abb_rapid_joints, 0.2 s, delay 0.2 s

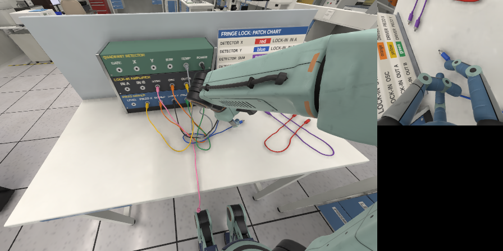R joints -20 -5 114 -55 69 -65, 433 -49 912, 25 -66 -71, -24 66 -71, 27, tips 0 29 108, 15 9 147, -15 9 146. Torso joints 36. Base. Head -9 49. Camera 96 198 1276, 65 -10 -75, -15 -99 0
MoveAbsJ [-19.9,-4.9,113.8,-54.7,69.2,-64.9], vmax, fine, tool0;
g_MoveTo 27.0;
Set_thumb [0.0,29.2,108.1];
Set_index [15.1,8.9,146.5];
Set_middle [-15.5,8.7,146.0];
Set_torso [36.4];
Set_base [0.0,0.0,0.0];
Set_head [-8.6,48.8];

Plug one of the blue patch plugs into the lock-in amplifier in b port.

MoveAbsJ [-17.5,-2.2,119.1,-61.9,65.9,-56.7], vmax, fine, tool0;
g_MoveTo 26.9;
Set_thumb [0.0,29.3,108.7];
Set_index [14.8,9.1,146.7];
Set_middle [-14.9,8.0,145.9];
Set_head [-8.8,48.8];
